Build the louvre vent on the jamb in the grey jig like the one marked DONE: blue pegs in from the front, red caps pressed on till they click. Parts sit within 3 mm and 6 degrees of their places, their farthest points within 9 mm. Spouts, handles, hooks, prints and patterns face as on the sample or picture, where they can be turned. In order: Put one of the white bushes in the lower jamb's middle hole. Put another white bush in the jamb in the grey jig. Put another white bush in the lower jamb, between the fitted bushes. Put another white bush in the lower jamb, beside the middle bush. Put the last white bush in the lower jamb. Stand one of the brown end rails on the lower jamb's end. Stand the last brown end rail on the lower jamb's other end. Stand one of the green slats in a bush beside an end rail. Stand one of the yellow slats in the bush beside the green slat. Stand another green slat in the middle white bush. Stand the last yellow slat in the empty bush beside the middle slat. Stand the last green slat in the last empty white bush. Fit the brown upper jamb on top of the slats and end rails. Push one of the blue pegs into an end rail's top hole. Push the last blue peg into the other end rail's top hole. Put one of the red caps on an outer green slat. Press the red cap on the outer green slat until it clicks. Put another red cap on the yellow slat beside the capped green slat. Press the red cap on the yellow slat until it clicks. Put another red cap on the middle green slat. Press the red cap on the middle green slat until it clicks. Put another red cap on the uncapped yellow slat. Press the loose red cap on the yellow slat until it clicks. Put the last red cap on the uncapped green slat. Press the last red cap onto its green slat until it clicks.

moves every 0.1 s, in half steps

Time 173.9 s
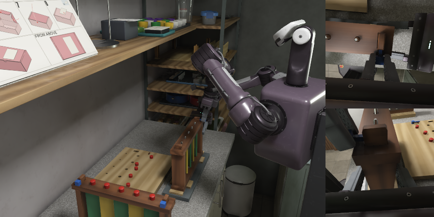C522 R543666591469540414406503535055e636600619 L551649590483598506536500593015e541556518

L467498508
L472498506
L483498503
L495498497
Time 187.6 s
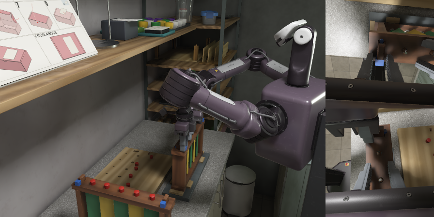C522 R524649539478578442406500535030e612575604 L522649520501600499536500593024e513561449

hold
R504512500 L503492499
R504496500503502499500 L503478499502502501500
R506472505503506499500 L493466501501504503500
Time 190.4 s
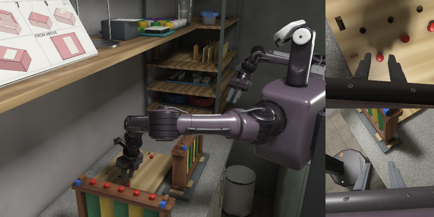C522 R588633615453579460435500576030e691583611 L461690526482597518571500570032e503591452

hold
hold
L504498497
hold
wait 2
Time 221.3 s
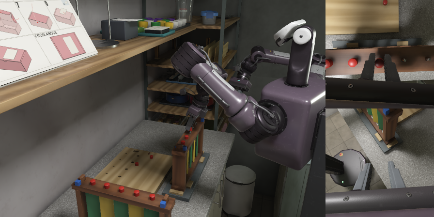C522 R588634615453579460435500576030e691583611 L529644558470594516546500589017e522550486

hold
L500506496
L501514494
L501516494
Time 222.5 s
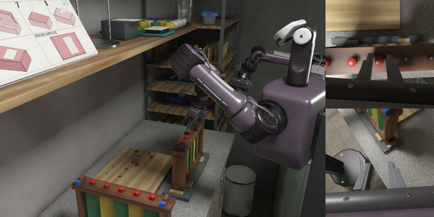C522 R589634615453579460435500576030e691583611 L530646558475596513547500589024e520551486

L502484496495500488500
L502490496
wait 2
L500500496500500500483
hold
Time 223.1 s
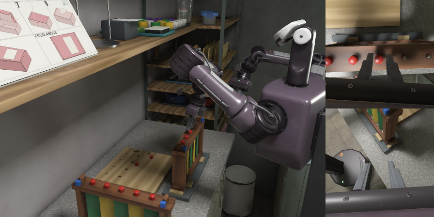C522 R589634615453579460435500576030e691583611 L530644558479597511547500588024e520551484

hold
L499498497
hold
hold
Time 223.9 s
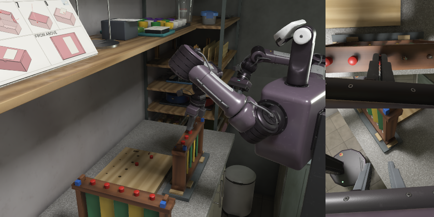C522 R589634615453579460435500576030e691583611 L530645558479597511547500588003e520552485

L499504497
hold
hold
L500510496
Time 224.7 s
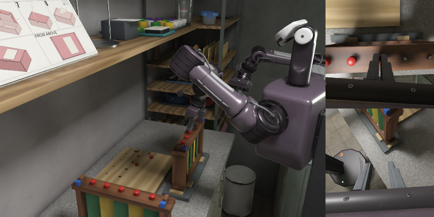C522 R589634614453579460435500576030e691583611 L530646558478597512546499589003e519552485

L498514495
L497508496
L498504495
hold
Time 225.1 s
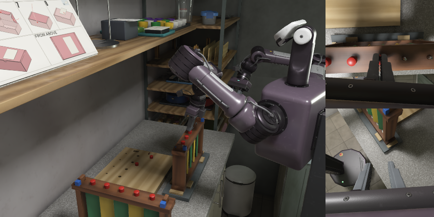C522 R589634615453579460435500576030e691583611 L530646558479597511547500588003e520552485

L499502493
hold
L500502496
Le505496507
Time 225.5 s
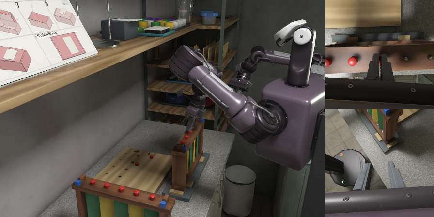C522 R589634615453579460435500576030e691583611 L530646558479597511547500588003e519552485

hold
hold
hold
L497486496500502500500
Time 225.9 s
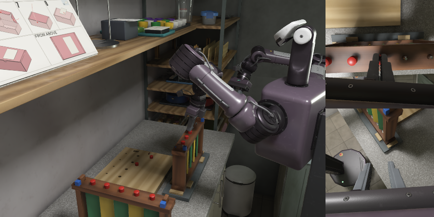C522 R589634615453579460435500576030e691583611 L530646558479597511547500588003e520551485

L490474497500502500529
L466476501501504503500
L442490505503506504500
L416502508503508504500
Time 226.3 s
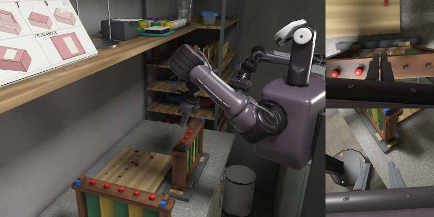C522 R589634615453579460435500576030e691583611 L523642559478597513549500587003e519551482

L401514511503510504500
L398530512505512504500
L405546511505514504500e468546498
L417560510505514504500e467554504
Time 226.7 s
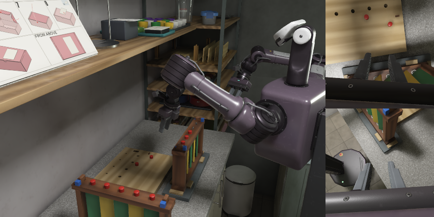C522 R588634615453579460435500576030e691583611 L499650563476596517558500581032e514558480

L426572510505512507500e466564506
L432580511505512507500e469568509
L437584511505512504500e471572508
L437584511505512504500e477570511
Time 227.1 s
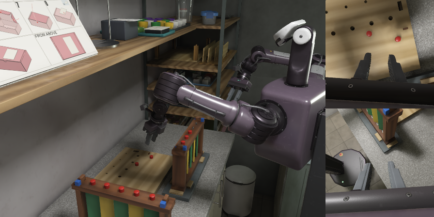C522 R589634615453579460435500576030e691583611 L485666565475594522565500576032e507572481

L437584511505512504500e479576510
L439582510505510504500e483582512
L443578508505508504500e490572515
L457558506503506504500
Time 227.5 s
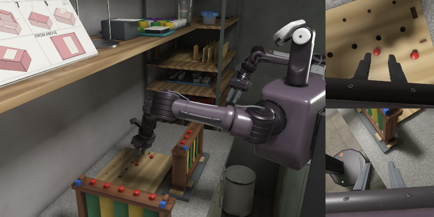C522 R588634615453579460435500576030e691583611 L469686567474593526571501571032e504588483

L475536506504504502500
L491516505
hold
hold
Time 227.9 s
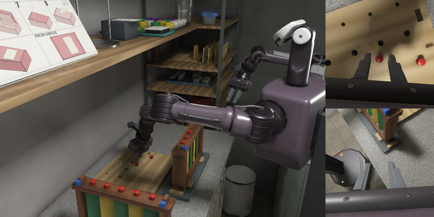C522 R589634615453579460435500576030e691583611 L467689569474593527572500570032e504591484

hold
L498506499
L497516501
L498524499
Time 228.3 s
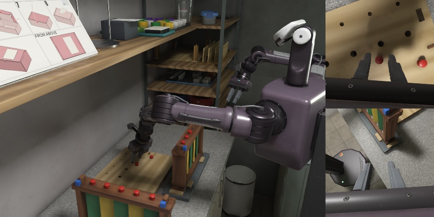C522 R589634615453579460435500576030e691583611 L467691569474592527572500570032e504592485

L498528499
L500526500
L501520498
hold
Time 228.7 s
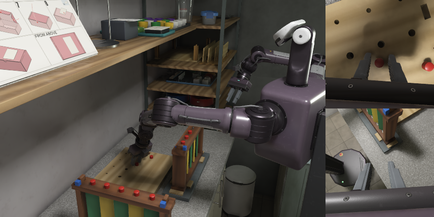C522 R589634615453579460435500576030e691583611 L467697570474592527572500570032e504596487

hold
L502498496500500500468
hold
hold
hold
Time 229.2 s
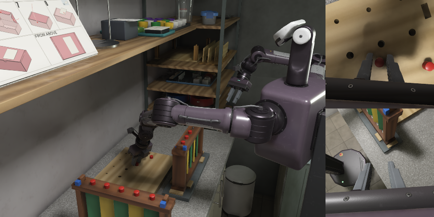C522 R589634615453579460435500576030e691583611 L467697569474593527572500570019e504596487

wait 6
L500500496
hold
hold
hold
L502484496
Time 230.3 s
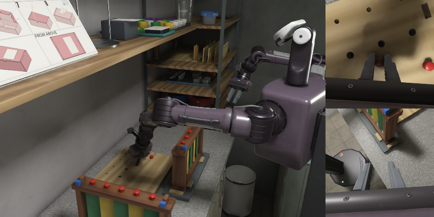C522 R589634615453579460435500576030e691583611 L467697569474592527572500570017e504596487

L502464496
L510438498500498500500
L523418498500496500500
L540410500500494500500
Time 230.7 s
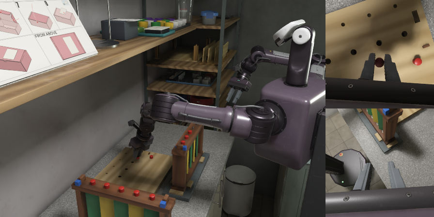C522 R588634615453579460435500576030e691583611 L469685569473592527571500571017e504589483

L554412500500494500500e506452496
L558416500500496500500
L558416500498496499500
L558416500498494499500
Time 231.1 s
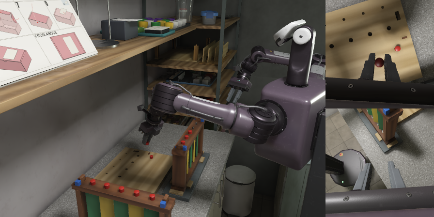C522 R589634615453579460435500576030e691583611 L481666570472592526568500573017e505579480

L560416500500494500500
L563418500500494500500
L565422499498494499500e520456514
L576434499498494499500e528444520
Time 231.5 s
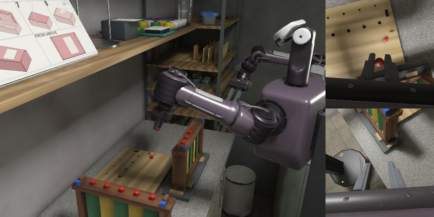C522 R589634615453579460435500576030e691583611 L495648570470592524564500576017e508570481

L585446499500494500500e535438524
L594466499500494500500e538444527
L598482499501494498500e542448532
L601494498499496497500e540462537
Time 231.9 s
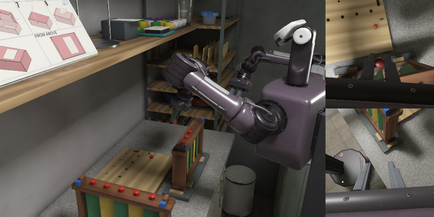C522 R589634615453579460435500576030e691583611 L515640571469592523561500579017e516556486

L597500497498496499500e539470539
L580508497500496500500e538474536
L557512497e525486530
L530516497e510500521
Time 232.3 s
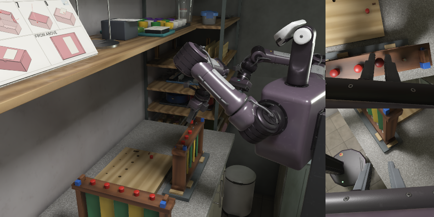C522 R589634615453579460435500576030e691583611 L533641571469592522559501581017e524551493

L511518496
L502514496
L499506497
hold
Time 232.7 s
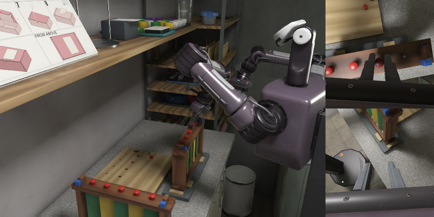C522 R588634615453579460435500576030e691583611 L535644571469593522559500581017e524552495

hold
L502506496
L499514497
L499516497
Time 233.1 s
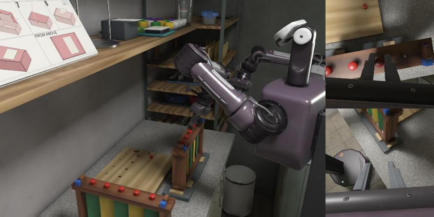C522 R589634615453579460435500576030e691583611 L535646571469593522559501581017e524553495

L499514497500500500510
L500508496500500500507
hold
L502500496
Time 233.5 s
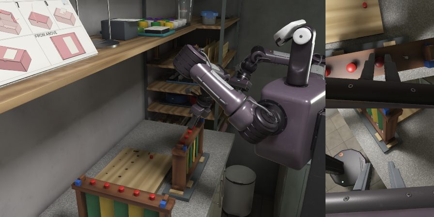C522 R589634615453579460435500576030e691583611 L535648571469593522559501581017e523553496

hold
hold
L499498497
L500494496499500497500
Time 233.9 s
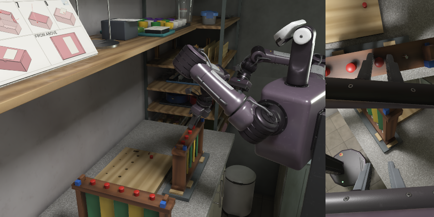C522 R589634615453579460435500576030e691583611 L535648571469593522559501581024e523554496

L503490495496500494500
L503486495493500488500
L503484495489498486500
L499488497491498487500
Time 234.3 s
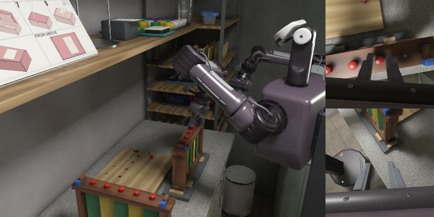C522 R589634615453579460435500576030e691583611 L535646571475595518559500581024e523554495

L498492499495500491500
L499496497497500496500
hold
hold
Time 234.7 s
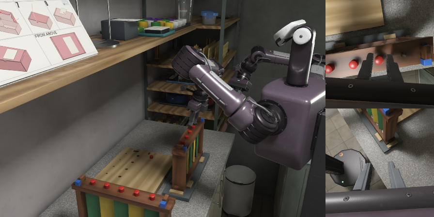C522 R589634615453579460435500576030e691583611 L535645571480597514558500581024e522554495

L500498496500500500483
hold
hold
hold
hold
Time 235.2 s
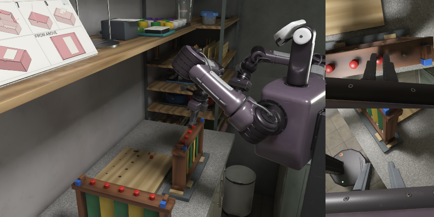C522 R589634615453579460435500576030e691583611 L535644571480597514558500581005e522554495

hold
hold
L500504496
L500508496
L499508497
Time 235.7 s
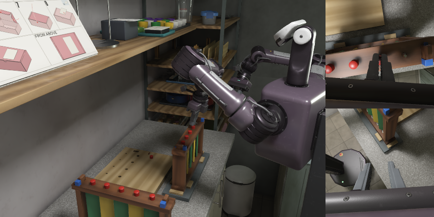C522 R589634615453579460435500576030e691583611 L535645571481597514558500581004e522554495

L499506497
hold
hold
hold
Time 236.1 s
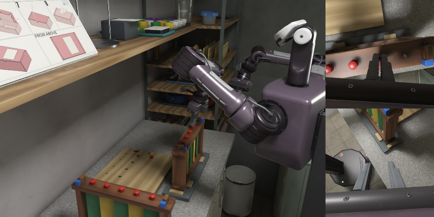C522 R589634615453579460435500576030e691583611 L535646571480597514558500581004e522555496

L499510497
L500516496
L500522496
L500524496
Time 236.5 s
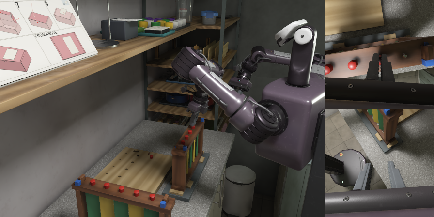C522 R589633614453579460435500576030e691583611 L535646571480597514558500581004e522555496

L497518496
L497514496
L497508496
L500504496
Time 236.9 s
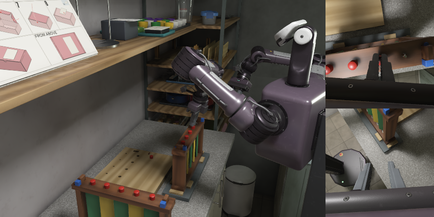C522 R589634615453579460435500576030e691583611 L535646571480597514558500581004e522555496

L500504496
L500502496
hold
hold
hold
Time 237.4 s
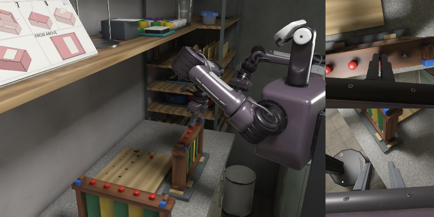C522 R589634615453579460435500576030e691583611 L535646571480597514558500581004e522555496

L499488497502502501500
L495476497502502501528
L474476503501502503500
L451486509503502504500e500496496
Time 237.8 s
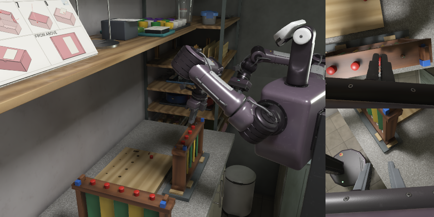C522 R589634615453579460435500576030e691583611 L532642572480597514559500581008e522554494

L428500516505504504500e494504495
L412512521505506504500e487514498
L409528522505508504500
L414542520506508505500
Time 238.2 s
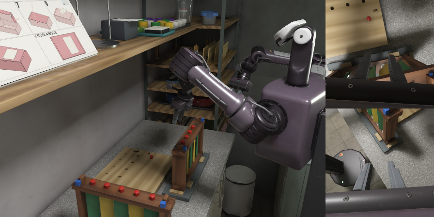C522 R589634615453579460435500576030e691583611 L514645577477596518563500578032e520556493

L428558516507508508500
L440572513507508508500
L449582513506506505500
L454586513506506505500e476564517
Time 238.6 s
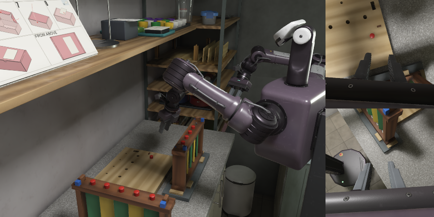C522 R589634615453579460435500576030e691583611 L500661581474594524567500574032e515565495

L454586511505508507500e477570515
L455586509505506507500e477580511
L457584510506504505500e477590506
L462578508505504503500e487574509
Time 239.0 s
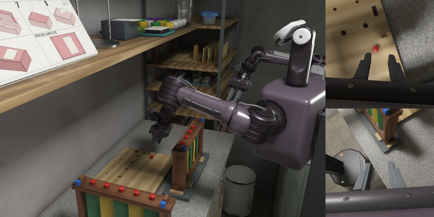C522 R589634615453579460435500576030e691583611 L489680584471592528570500571032e509582497

L471558504504504502500e493556505
L483534503e496546505
L494514499
L499502497
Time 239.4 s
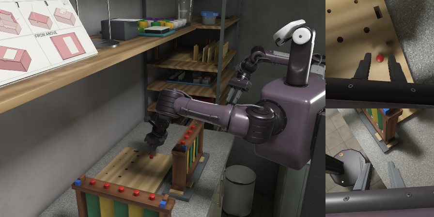C522 R589634615453579460435500576030e691583611 L485689585471591530572500570032e508591497

L501498498502500501500
hold
hold
L498506499
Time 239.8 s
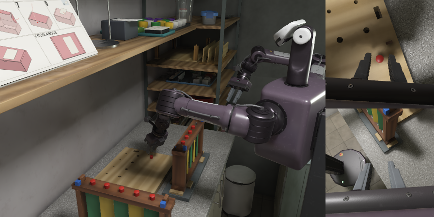C522 R589634615453579460435500576030e691583611 L485689585471591530572500570032e508591497

L497516501
L497524501
L497530501
L500528500
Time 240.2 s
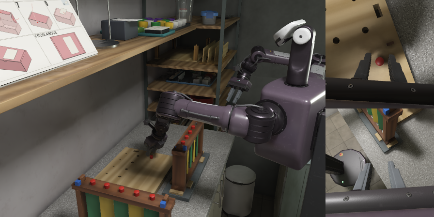C522 R589634615453579460435500576030e691583611 L484695586471591530571500570032e509595499

L501518498
L500508496
hold
hold
L500498496500500500468
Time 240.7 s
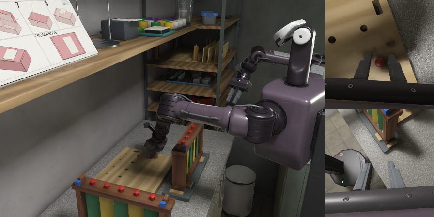C522 R589634615453579460435500576030e691583611 L484697586471591530572500570032e509596500

hold
hold
L501498498
hold
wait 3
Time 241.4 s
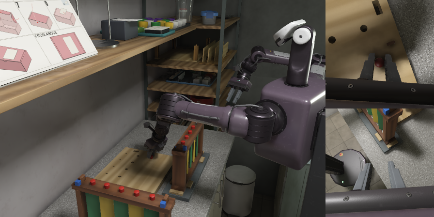C522 R589634615453579460435500576030e691583611 L484697586471591530572500570017e509596500

hold
hold
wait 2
L500482496
L502462496
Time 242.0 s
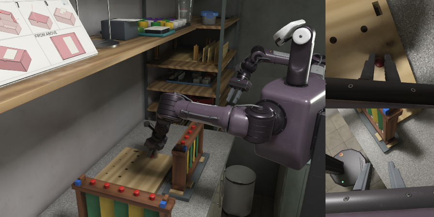C522 R589634615453579460435500576030e691583611 L484695586471591530572500570017e509595499

L508436497
L519414498
L530402497500498500500
L541404498
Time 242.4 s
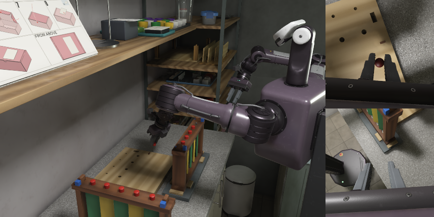C522 R589634615453579460435500576030e691583611 L489676586470591530571500570017e508586496

L545404500e513446502
L545404500
L546406498498498499500
L547408499
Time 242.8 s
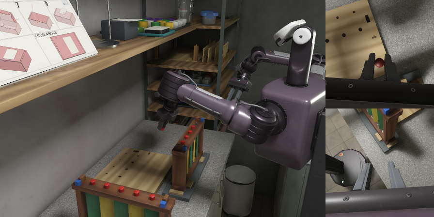C522 R589634615453579460435500576030e691583611 L499655587470591530570500571017e511575495

L557414497500498500500
L570426494
L587446491e532450516
L598466490e543442521
